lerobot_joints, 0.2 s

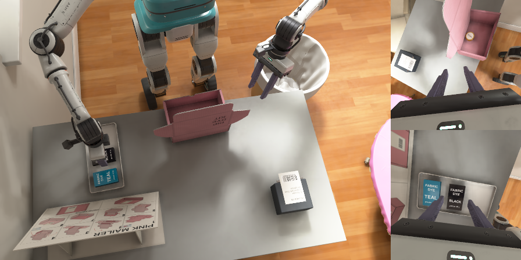R joints 65 54 -79 69 76 -77 110, 518 -443 813, 0 -7 -100, -100 7 0, 76. L joints 67 48 -61 108 77 -84 -14, 505 161 987, 25 -28 -93, -92 -38 -13, 50. Torso joints 401. Base. Camera 953 -231 2083, -31 12 -94, 29 96 2
{"right_j1.pos": 65.5, "right_j2.pos": 53.7, "right_j3.pos": -79.5, "right_j4.pos": 68.6, "right_j5.pos": 75.9, "right_j6.pos": -77.3, "right_j7.pos": 109.6, "right_grip.pos": 60, "left_j1.pos": 67.3, "left_j2.pos": 47.9, "left_j3.pos": -60.9, "left_j4.pos": 108.1, "left_j5.pos": 76.6, "left_j6.pos": -83.6, "left_j7.pos": -14.3, "left_grip.pos": 39, "t1.pos": 401.3, "forward.pos": 0.0, "left.pos": 0.0, "turn_left.pos": 0.0}

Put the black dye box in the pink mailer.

{"right_j1.pos": 65.5, "right_j2.pos": 53.7, "right_j3.pos": -79.5, "right_j4.pos": 68.5, "right_j5.pos": 76.1, "right_j6.pos": -77.5, "right_j7.pos": 109.0, "right_grip.pos": 60, "left_j1.pos": 67.3, "left_j2.pos": 47.9, "left_j3.pos": -60.9, "left_j4.pos": 108.0, "left_j5.pos": 76.6, "left_j6.pos": -83.6, "left_j7.pos": -14.3, "left_grip.pos": 39, "t1.pos": 401.3, "forward.pos": -0.1, "left.pos": 0.0, "turn_left.pos": 0.0}
